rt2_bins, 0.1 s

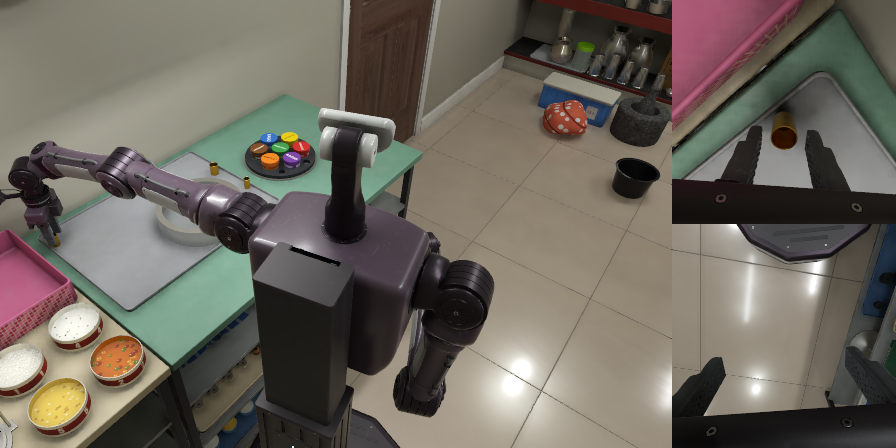R 364 -88 731, 0 0 -100, 0 100 0, 110. L 75 858 842, 0 0 -100, 86 52 0, 39. Base. Camera -590 -237 1851, 69 28 -67, 40 -92 3

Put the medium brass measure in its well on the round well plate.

0 128 128 128 128 128 128 0 129 128 127 127 128 128 220 128 128 128
